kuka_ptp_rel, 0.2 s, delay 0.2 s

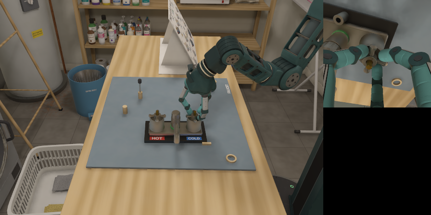R joints -37 20 106 -22 -92 -150, 457 232 93, 0 2 -100, -100 2 0, 22, tips 0 -24 152, 10 6 148, -20 11 152. Torso joints 774. Base. Camera 390 1001 680, 19 -78 -60, -97 -25 1

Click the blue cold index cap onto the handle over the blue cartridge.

PTP_REL {A1 0.28, A2 1.58, A3 2.85, A4 0.04, A5 -4.01, A6 -1.88}
GRIP(30.4)
SET_index({index_x 2.3, index_y 1.2, index_z 1.1})
